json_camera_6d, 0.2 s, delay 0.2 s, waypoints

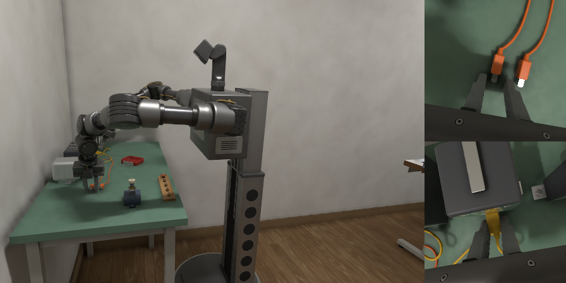R -665 30 1654, -45 89 10, -28 -25 93, 17. L -500 191 1145, -12 87 48, 96 -2 27, 28. Base. Camera 1362, 5 -97 -25
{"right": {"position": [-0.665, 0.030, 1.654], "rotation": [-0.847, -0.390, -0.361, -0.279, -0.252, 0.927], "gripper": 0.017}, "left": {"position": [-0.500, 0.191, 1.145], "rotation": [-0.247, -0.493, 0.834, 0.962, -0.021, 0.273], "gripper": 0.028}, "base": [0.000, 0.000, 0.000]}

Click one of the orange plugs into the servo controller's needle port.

{"right": {"position": [-0.662, 0.030, 1.656], "rotation": [-0.845, -0.395, -0.361, -0.278, -0.252, 0.927], "gripper": 0.000}, "left": {"position": [-0.504, 0.198, 1.147], "rotation": [-0.256, -0.492, 0.832, 0.960, -0.026, 0.280], "gripper": 0.028}, "base": [0.001, 0.000, 0.002]}
